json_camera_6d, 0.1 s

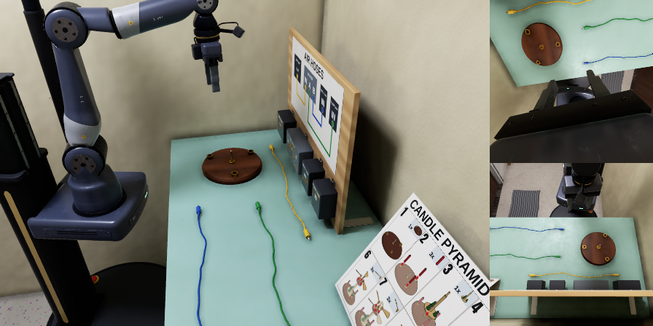R -90 -224 1097, 7 86 50, 28 47 -84, 60. Base. Camera 776, -4 -84 -54
{"arm": {"position": [-0.090, -0.224, 1.097], "rotation": [0.957, -0.200, 0.209, 0.281, 0.466, -0.839], "gripper": 0.060}, "base": [0.000, 0.000, 0.000]}

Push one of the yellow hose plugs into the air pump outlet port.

{"arm": {"position": [-0.065, -0.208, 1.147], "rotation": [0.880, -0.312, 0.358, 0.463, 0.401, -0.790], "gripper": 0.026}, "base": [0.000, 0.000, 0.000]}
